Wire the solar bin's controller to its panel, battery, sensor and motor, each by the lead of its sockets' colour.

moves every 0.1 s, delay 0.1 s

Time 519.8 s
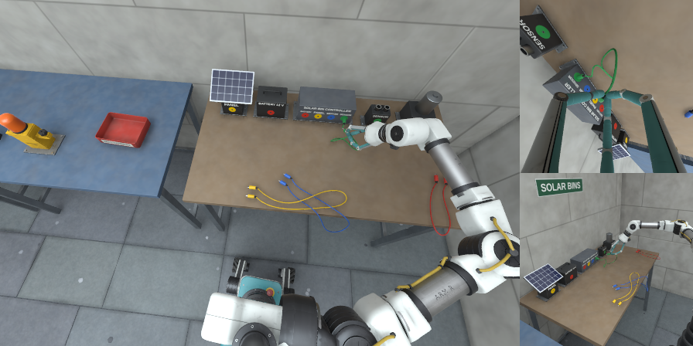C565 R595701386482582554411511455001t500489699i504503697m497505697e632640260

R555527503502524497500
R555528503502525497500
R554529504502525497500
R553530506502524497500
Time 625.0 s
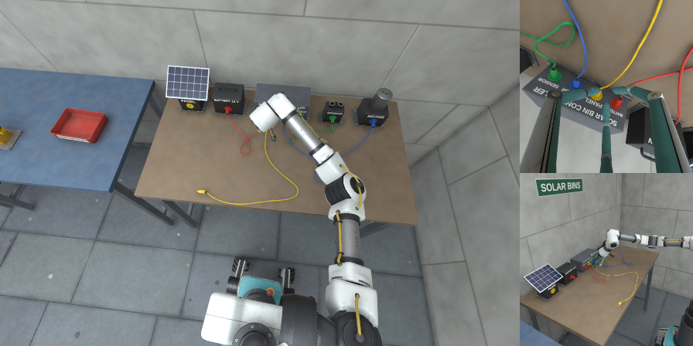C565 R510715415510580559402499518032t500478700i520512700m481511700e566671311

R460499443500477499500e523512491
R458501442499476499500i499499500e519511492
R457501442499476500500e515510493
R457503442499475500500
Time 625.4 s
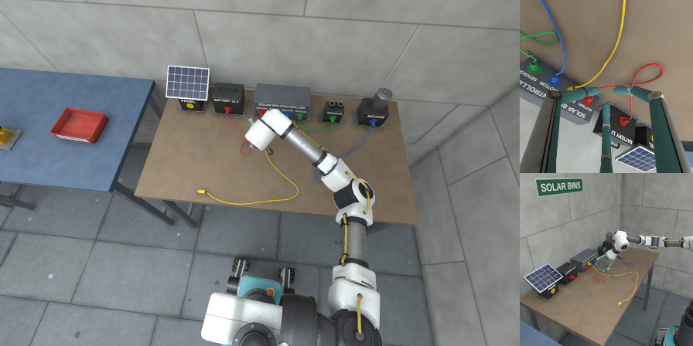C565 R496715396496580560400500493032t500478700i520511700m481511700e574675308

R457503443499475500500
R457502443499475500500
R457502443499476500500
R457502443499476499500
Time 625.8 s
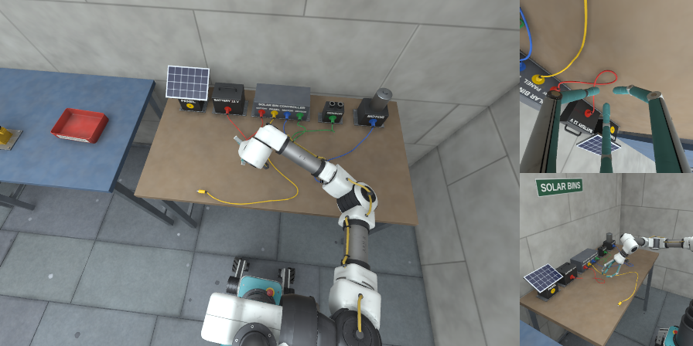C565 R481716377479580556406500465032t500478700i519511700m481511700e577679306

R457502444499475499500
R457502444499475499500
R457503444499475500500e493506500
R457502444500475500500
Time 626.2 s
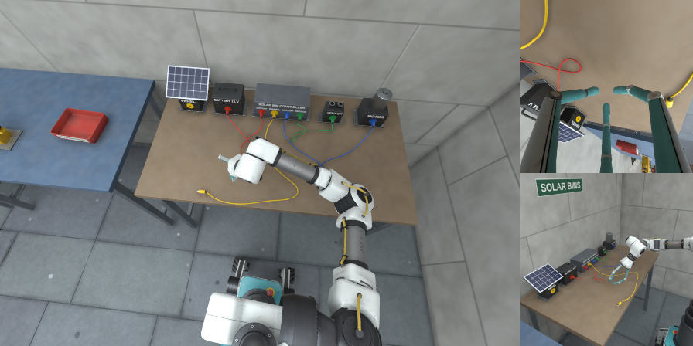C565 R468717361467581549418501443032t500478700i519511700m481511700e576682306

R456502445500476500500
R456505446499476500500
R457508451499477500500
R463514462499482500500
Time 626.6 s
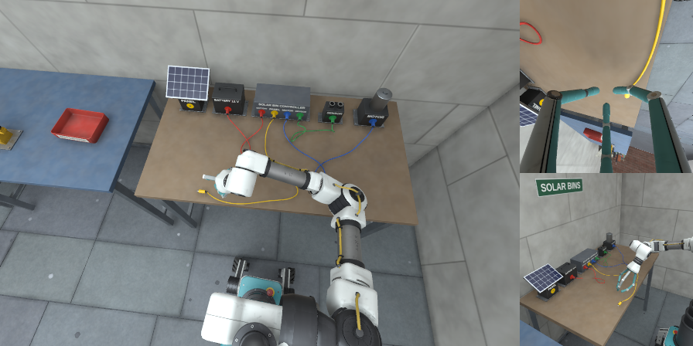C565 R453718342455581538436501423032t500478700i519511700m481511700e571683307

R471518476500488500500
R482515488500493500500
hold
R496502498
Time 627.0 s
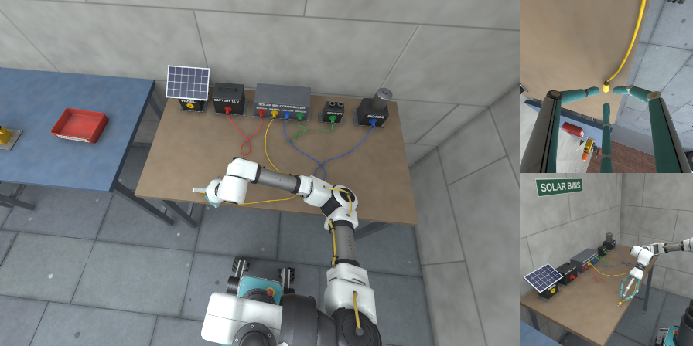C565 R443724332449581530451501413032t500478700i519511700m481511700e566687307

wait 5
R499500500
hold
hold
R498507500500504500500t500497500i503502500m497501500
R496514501499507500500
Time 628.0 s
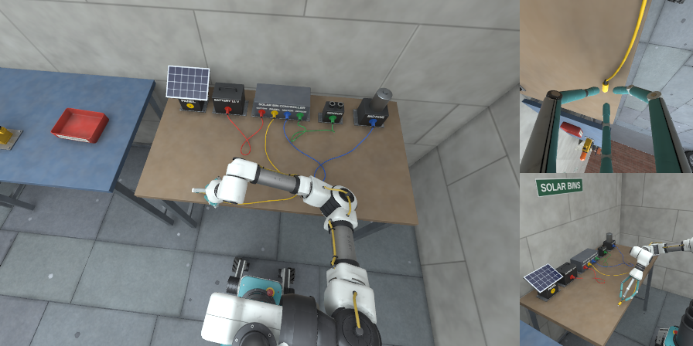C565 R442724332449581529451501413032t500478700i519511700m481511700e565688307

R495521501499508500500
R495523501500507500500
R497521500
R498516500500502500500
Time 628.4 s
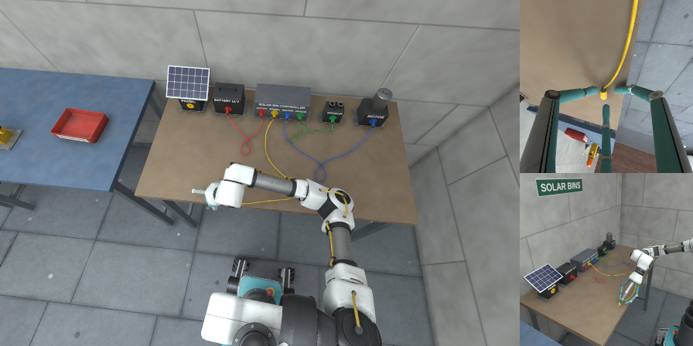C565 R441730333451581532445500417038t500475700i522513700m478512700e564691306

R499512500i506501502
Rt500506500i503499503m506497500
Rt500512500i500496504m511494500
Rt500513500i499495504m512494500
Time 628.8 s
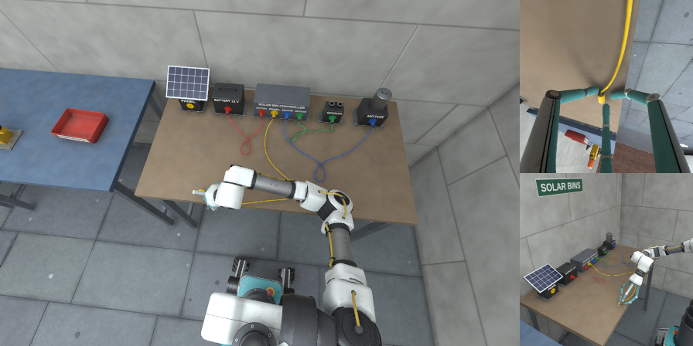C565 R441733333451581533444499417028t500476700i508510695m479512700e563693306

Rt500504499i507499503m502499499
Rt500518492i485487492m522487489
Rt500535483i466476477m542475474
Rt500547475i452469463m554468460
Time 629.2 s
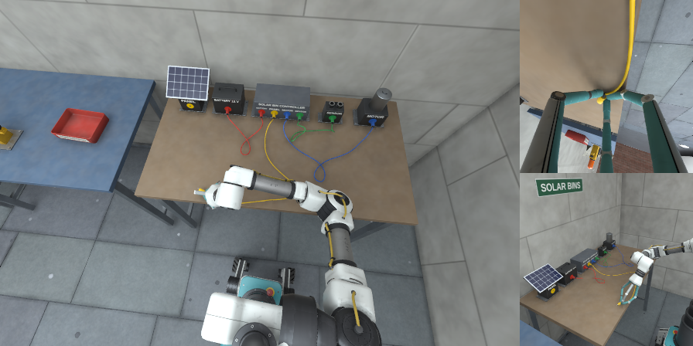C565 R441733333451581533443500418005t500488697i502504696m494507697e563693305

Ri454471465m548468463
Rt500544477i454473466m545468465
hold
hold
R499493499e501493503
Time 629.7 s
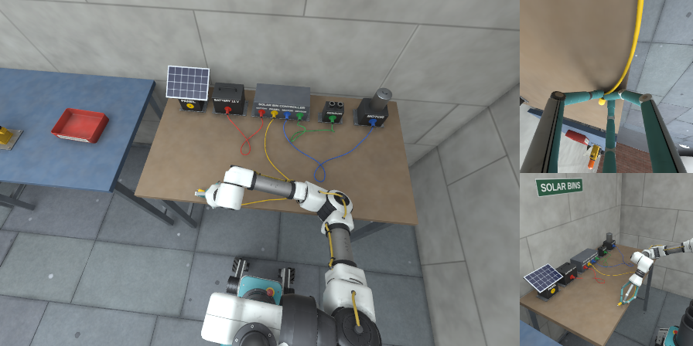C565 R441733333451581534443500418002t500488697i501500694m504509694e563693305

R500482499
R504468502500502500500
R510460505500505500500t500539481i462478474m532469474
R522461510500509500500t500531487i469483482m524474482
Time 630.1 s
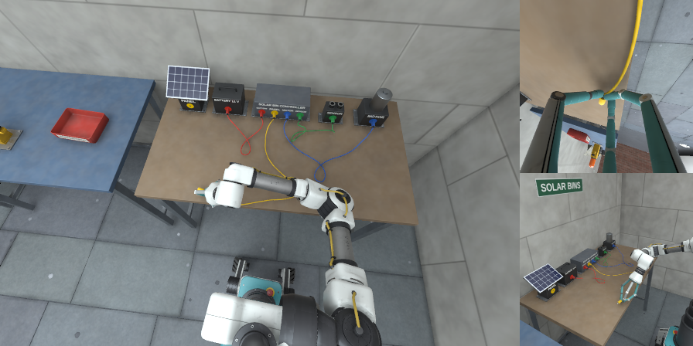C565 R442727333452581534442500418003t500488697i501500694m505509694e563690306

R534466516500514499500t500524491i478487489m516479489
R544473521500518499500t500521493i482490492m512481492
R550477524500521500500
R553481526500522500500
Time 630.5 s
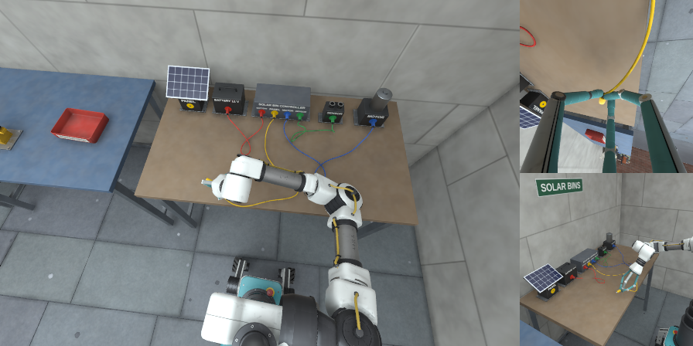C565 R454717339458581541430500428003t500487698i501500695m503510695e568684308

R554482527500523500500e530487496
R554483527500523499500e528485496
R553482527500523499500
R553483527500523499500
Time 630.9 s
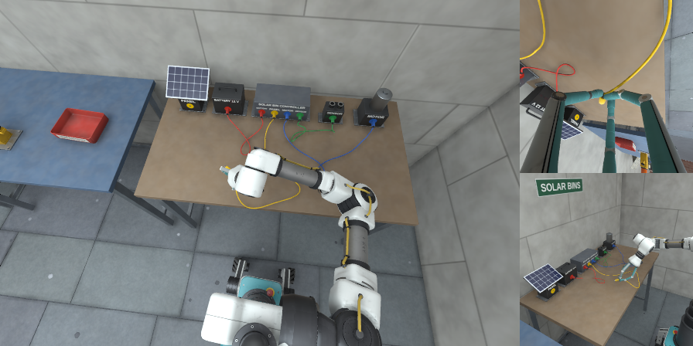C565 R473711349470581550414499449003t500487698i501500695m503510696e578680306

R553482528501523499500
R553483528500523499500
R552483527500522500500
R544485523500519500500
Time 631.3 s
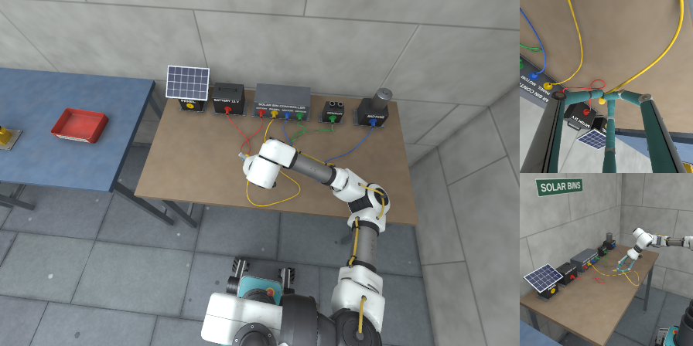C565 R489706357482581556405500470003t500487698i501500695m503510696e585676304

R534488517501515500500
R520493510501509499500
R509496505
R502498501500502499500
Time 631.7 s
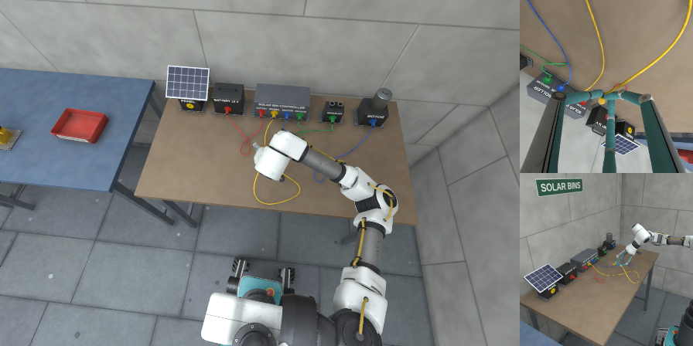C565 R503702364493581558401500488003t500487698i501500695m503510696e589673303

hold
hold
hold
hold
hold
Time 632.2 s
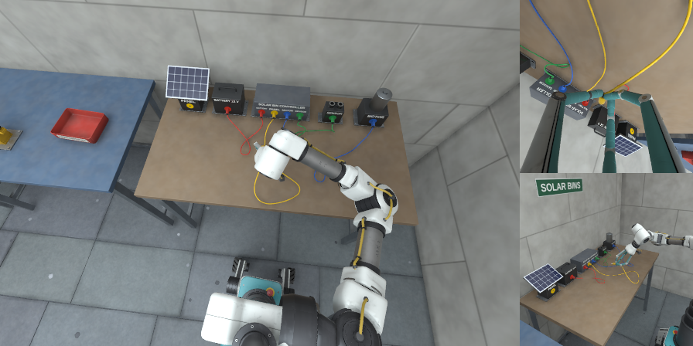C565 R504702365494581558401500490003t500487698i501500695m503510696e589673303

B500505500
B499514500
B498524500
B497533500
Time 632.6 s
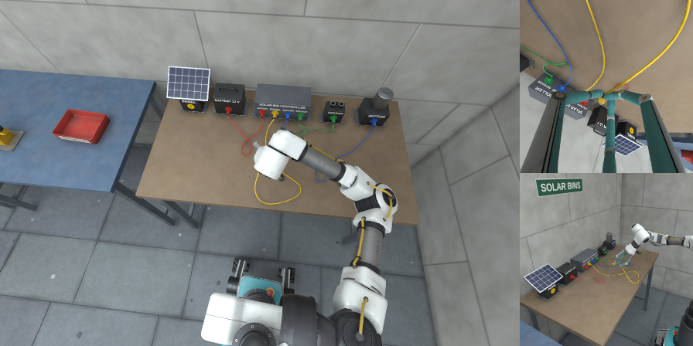C565 R502702365494581558401500490003t500487698i501500695m503509696e586673304

B497542500
B496550500
B496556500
B495560500
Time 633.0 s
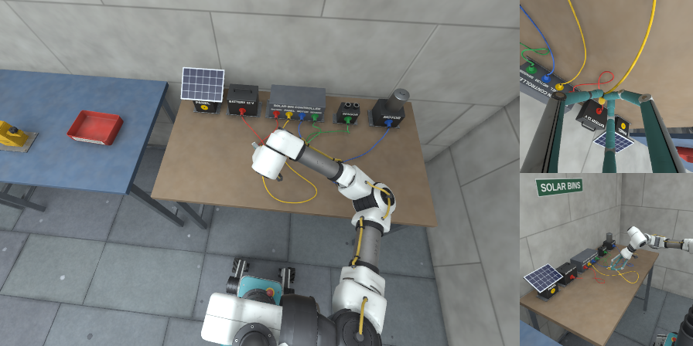C565 R501702365494581558401500489003t500487698i501500695m503509696e588672304

B495564500
B495567500
R500499499 B495569500
B494569500
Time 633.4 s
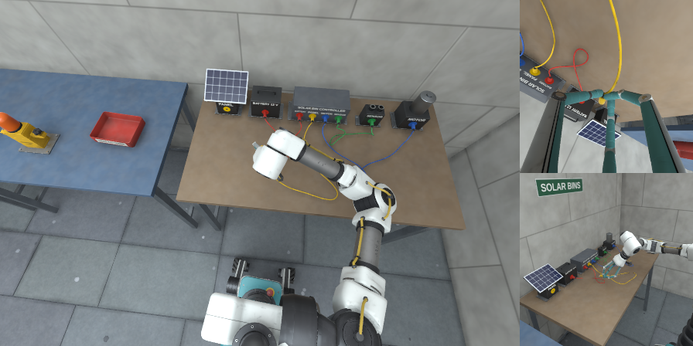C565 R502702365494581558401500490003t500487698i501500695m503509696e587672304

B494568500
B495565500
B496561500
B496556500
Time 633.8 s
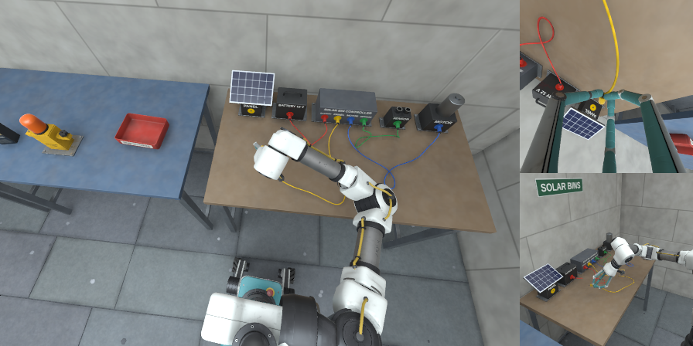C565 R503702365494581558401500490003t500487698i501500695m503509696e593673303

B496549500
B497541500
B497532500
B498524500
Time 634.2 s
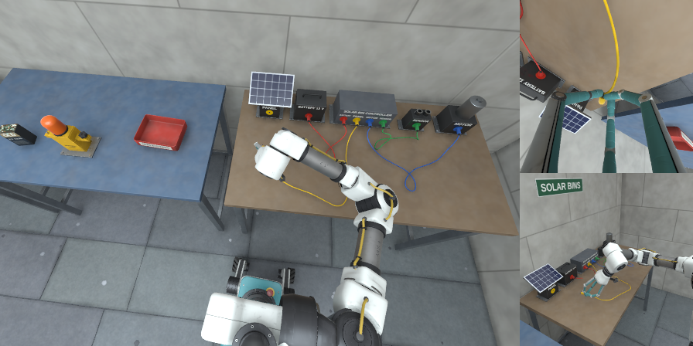C565 R505702365494581558401501490003t500487698i501500695m503509696e594673302

B499514500
hold
hold
hold
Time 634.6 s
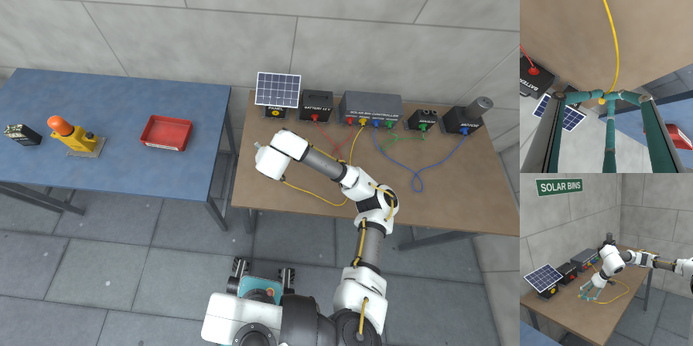C565 R505702364494581558401501490003t500487698i501500695m503509696e592673302

hold
hold
R500504510500502500500 B500500500
R502510522500504500500
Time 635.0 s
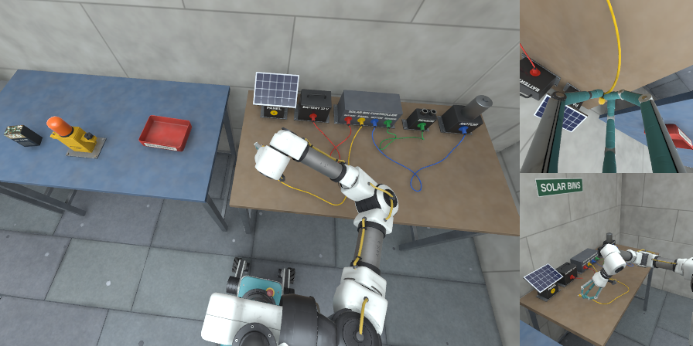C565 R504702365494581558401500490003t500487698i501500695m503509696e589673303

R507519539500506500500
R510524550500508500500
R512528557501510500500
R512528559501510500500t500525490i479488489m516479488
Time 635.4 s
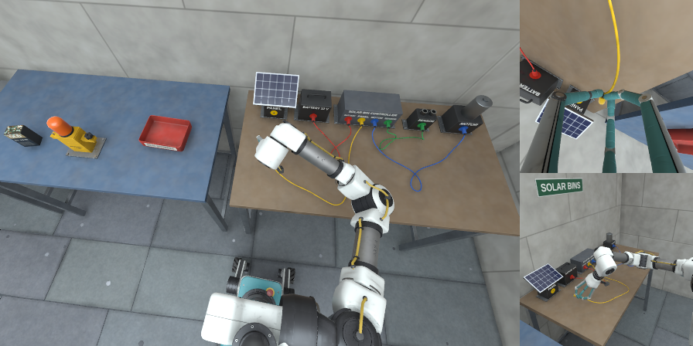C565 R506707375497581558400500495003t500487698i501500695m503509696e587675303

R512529559501510499500t500530487i473485485m522476484
R511529556501509499500t500534485i468482481m527473480
R509528547t500539482i464479476m532470475
R506524535501504500500t500543478i459477471m536468470
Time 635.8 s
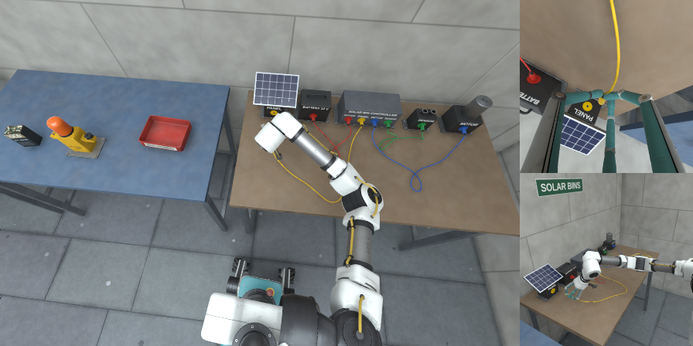C565 R511718397505581558400500508003t500487698i501500695m504509695e581677305

R504515521t500546475i455474466m540465465
Rt500540480i461478473m533469473
Rt500533485i469483481m525474481
Rt500525490i478488488m516479488
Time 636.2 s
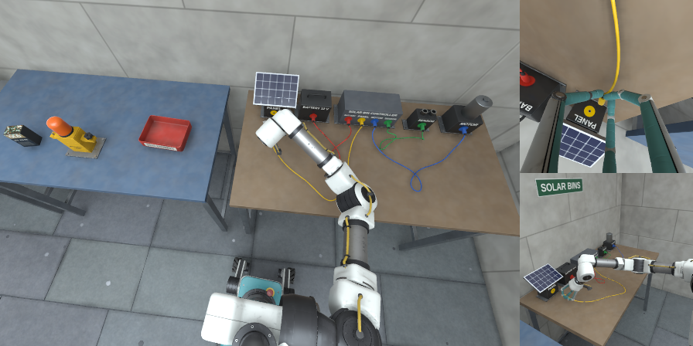C565 R513723404506581558401500510003t500488698i501500695m504509695e577679306

Rt500522492i482490491m512481491
hold
R499499503500502500500
R499499509500505500500
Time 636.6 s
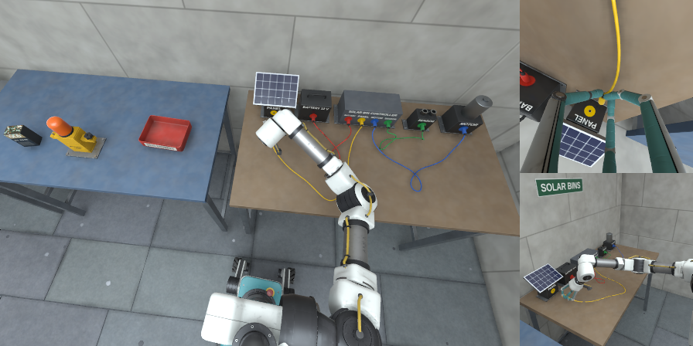C565 R513723404506581558401500511003t500487698i501500695m503509695e577679306

R498499516500509500500
R498498522499512500500
R498498525499513500500
R498499528499514500500
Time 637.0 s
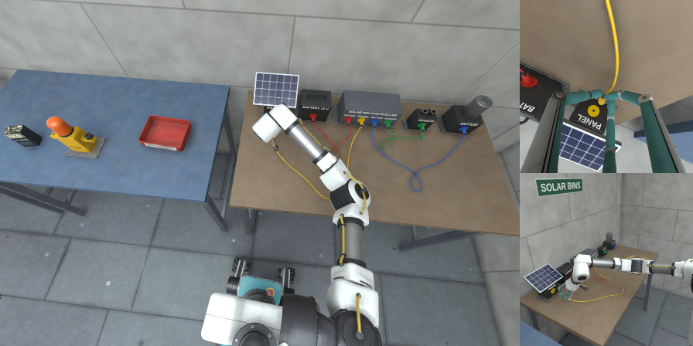C565 R513723410512581557402500521003t500487698i501500695m503509695e572677308

R499499528500512500500
R500499526
R501499522501504499500
R501498517
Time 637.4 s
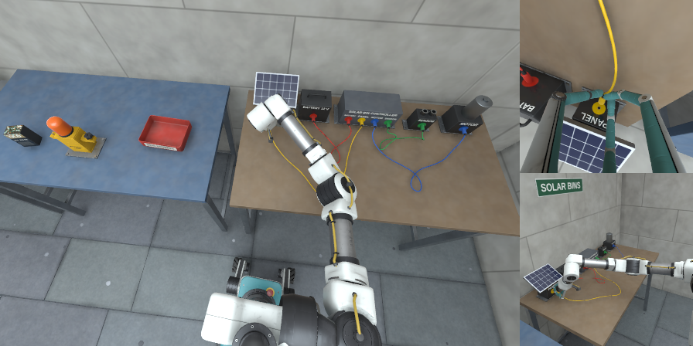C565 R514724419519582554405500532003t500487698i501500695m503509695e560673312

R501498512
R500498509500500500500
R500498506
hold
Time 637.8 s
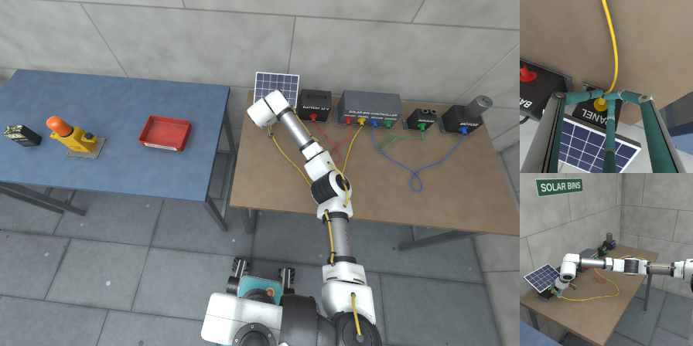C565 R515723423520582554406501533003t500487698i501500695m504509695e555670313

R499499502501500500500t500527489i477487488m518478487
Rt500532486i472484483m523475483
Rt500536483i467482479m528472479
Rt500540480i462479474m533470474
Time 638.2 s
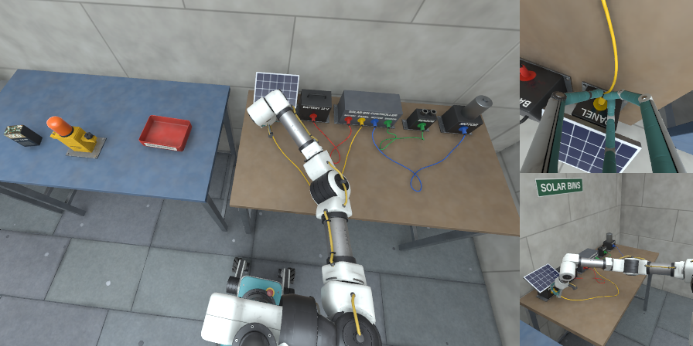C565 R514723424520582554406500533003t500487698i501500695m504509695e554670313

Rt500546475i456475467m539466467
R501498506
R502498511e489488503
R502497516m537467468e484483503
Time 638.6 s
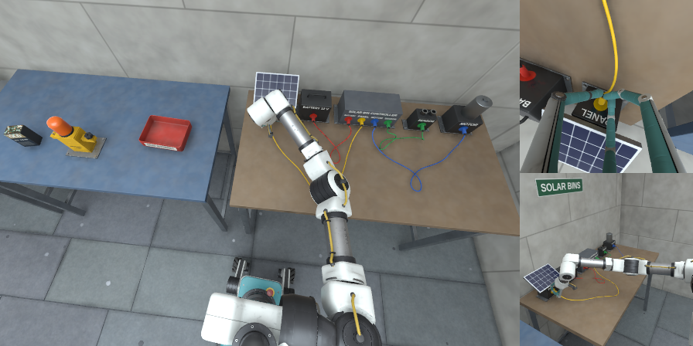C565 R514724425519582554406500533004t500487698i501499694m506509694e554670313

R503497518e482482503
R503498515t500548475i454476466m537467467e485488503
hold
R504498508
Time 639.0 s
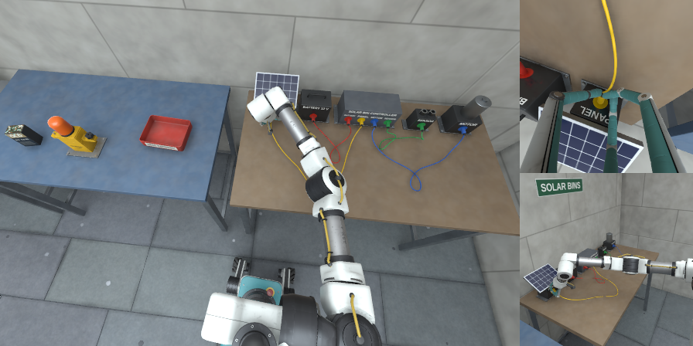C565 R514724428519583553406501534012t500484698i502496693m516508692e550666315

R504498504t500551474m527468470
R504498503
hold
hold
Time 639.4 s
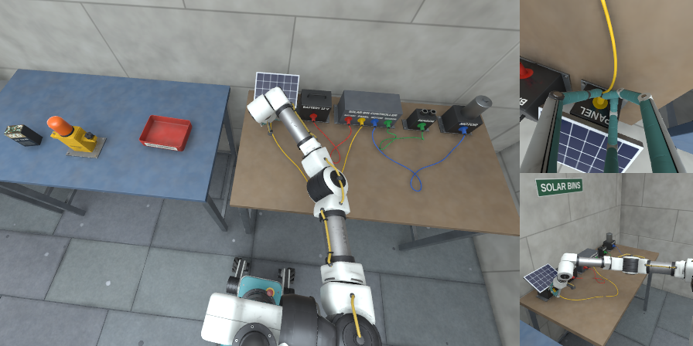C565 R514724427519582553406500534012t500485698i501497693m516508692e551666314

hold
hold
R501498501t500545479i459480473m526474475
R499498497t500527490i479492490m508486491
R498499497t500504499i506507503m482500504
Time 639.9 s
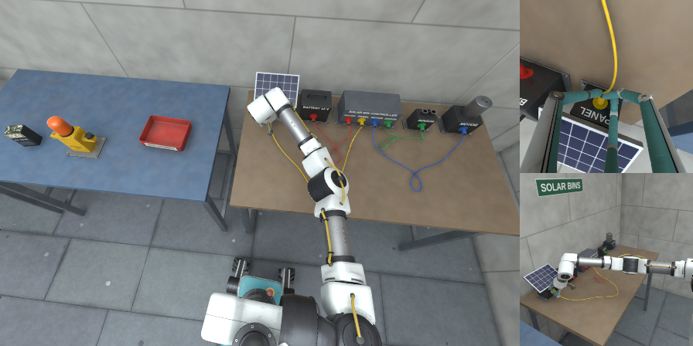C565 R515724427519582553406500534012t500485698i501497693m516509691e552666314

R498498498t500495502i517511506m470506508
Rt500494502i521512507
Rt500494502i521512507
R499499498t500498500i506503501m492495501
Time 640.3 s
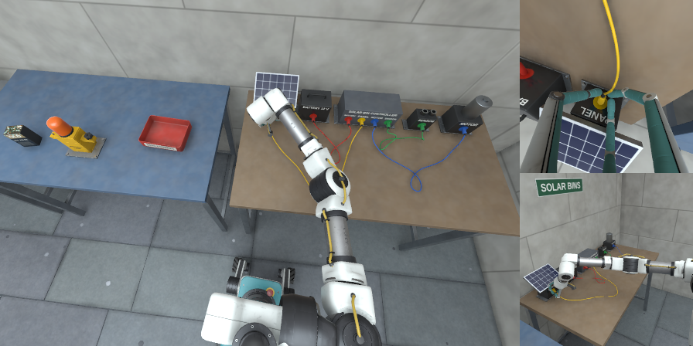C565 R514724426519582554406500533021t500482699i513508698m492515698e553667313

Ri499499500
Rt500501500i496498499m497496500
Rm497497500
hold
